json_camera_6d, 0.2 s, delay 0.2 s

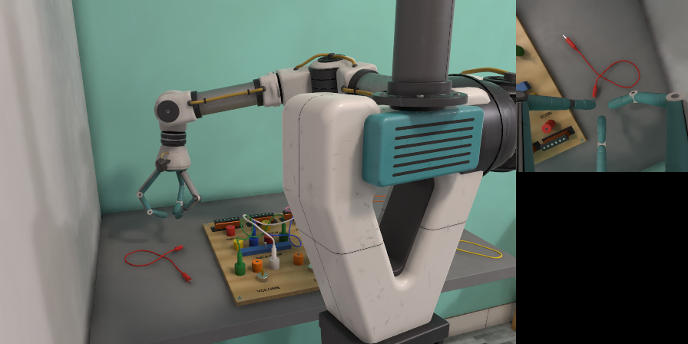R -214 131 1031, -6 97 23, -80 -19 58, 24, tips 0 -18 167, 16 9 168, -16 9 168. Base. Camera 516, -1 -95 -31
{"arm": {"position": [-0.214, 0.131, 1.031], "rotation": [-0.603, 0.150, -0.783, -0.795, -0.189, 0.576], "gripper": 0.024, "thumb": [0.000, -0.018, 0.167], "index": [0.016, 0.009, 0.168], "middle": [-0.016, 0.009, 0.168]}, "base": [0.000, 0.000, 0.000]}

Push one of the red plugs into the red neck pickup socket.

{"arm": {"position": [-0.205, 0.152, 1.035], "rotation": [-0.388, 0.145, -0.910, -0.920, -0.115, 0.374], "gripper": 0.025, "thumb": [0.000, -0.019, 0.167], "index": [0.017, 0.009, 0.168], "middle": [-0.016, 0.009, 0.168]}, "base": [0.000, 0.000, 0.000]}
